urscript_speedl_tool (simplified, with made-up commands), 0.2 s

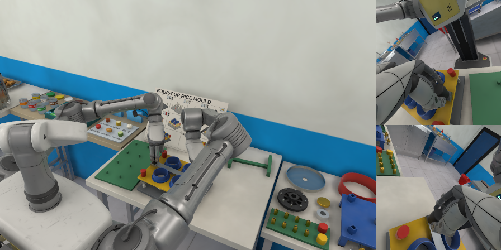R 64 757 861, 0 100 0, 20 0 -98, 31, tips 14 26 134, 26 73 136, 6 72 135, -11 46 60. L -128 756 977, 0 100 0, -20 0 98, 31, tips 15 -26 134, 26 -73 135, 7 -73 136, -11 -47 60. Base. Camera 893, 1 52 85, 100 -3 0

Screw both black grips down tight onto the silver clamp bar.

right: speedl(in_tool([-0.007, -0.006, -0.002, 0.01, 0.00, -2.07]), a=5)
right: rq_move(149)
right: set_thumb([-0.005, -0.022, 0.001])
right: set_index([0.000, 0.023, 0.000])
right: set_middle([0.000, 0.030, 0.000])
right: set_ring([0.000, -0.012, 0.026])
left: speedl(in_tool([0.008, 0.006, -0.002, -0.03, 0.01, -2.06]), a=5)
left: rq_move(152)
left: set_thumb([-0.003, 0.013, 0.000])
left: set_index([-0.005, -0.023, 0.000])
left: set_middle([0.000, -0.025, 0.000])
left: set_ring([0.000, 0.004, 0.023])
set_base([0.000, 0.000, 0.00])
